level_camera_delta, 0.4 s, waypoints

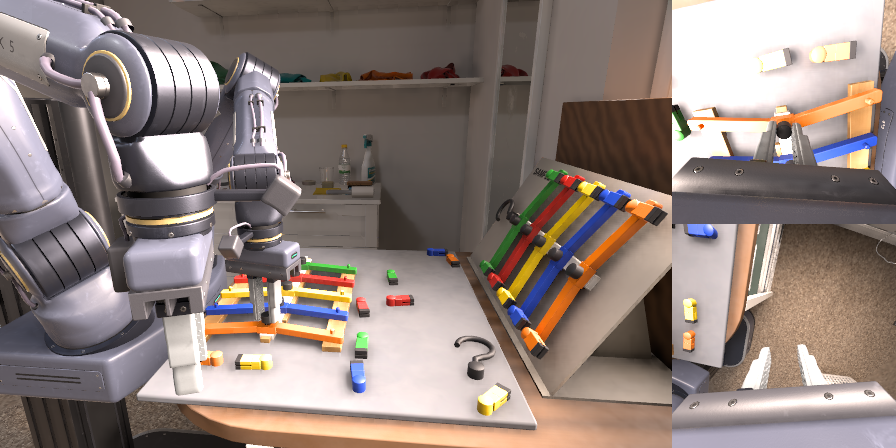R -129 206 297, 0 100 0, 23 0 -97, 34. L -119 315 585, 0 100 0, -93 0 37, 19. Base. Camera 1190, -1 27 96, 100 2 0

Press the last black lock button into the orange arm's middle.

R500500500 L501508500500500500482 B500500500
